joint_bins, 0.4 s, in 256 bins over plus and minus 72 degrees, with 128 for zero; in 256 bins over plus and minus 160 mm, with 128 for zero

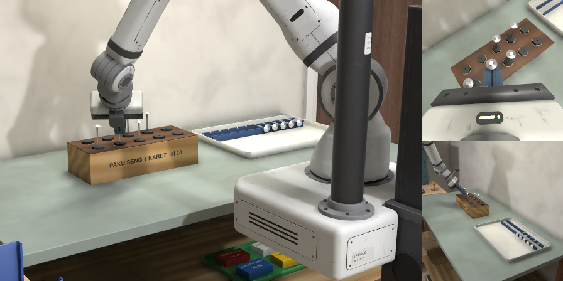R joints -36 35 114 -78 42 135, 584 201 114, 60 -37 -71, -53 -85 -1, 2. Torso joints 574. Base. Camera -813 948 506, 78 -56 -26, -58 -81 0

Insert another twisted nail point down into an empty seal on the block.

128 127 128 128 127 128 0 128 128 128 128
